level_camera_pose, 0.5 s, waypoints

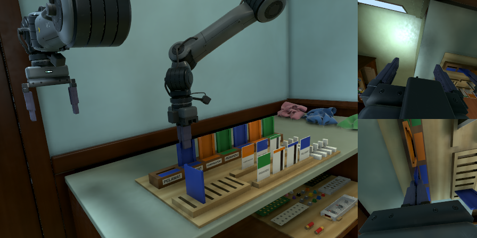R -2 244 790, 0 100 0, 57 0 -82, 7. L -340 90 677, 0 100 0, 82 0 57, 94. Base. Camera 349, -2 20 98, 100 9 0
R500561448500600500557500418007 L415522419500600500582500557094 B500500500

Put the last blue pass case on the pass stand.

R500553447500600500558500418015
